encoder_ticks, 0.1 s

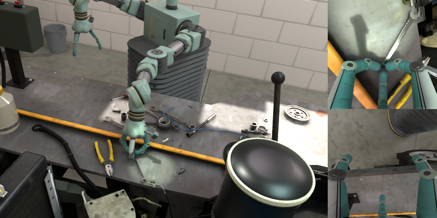R joints 113 25 -96 90 -107 115 117, 507 -106 122, 0 0 -100, 0 100 0, 142, tips 0 -82 147, 71 41 147, -71 41 147. L joints 91 13 87 31 66 89 -26, 670 540 -15, 22 19 -96, 70 65 29, 12, tips 0 15 133, 13 -6 132, -11 -5 131. Torso joints 175. Camera 1146 1161 796, -56 -57 -60, -75 65 9
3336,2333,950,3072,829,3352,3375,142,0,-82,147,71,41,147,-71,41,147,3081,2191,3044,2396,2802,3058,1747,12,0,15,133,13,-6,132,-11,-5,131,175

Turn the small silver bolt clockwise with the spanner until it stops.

3336,2332,950,3072,829,3352,3375,142,0,-82,147,71,41,147,-71,41,147,3075,2182,3032,2403,2807,3048,1830,0,0,6,125,0,1,122,-1,-1,125,175
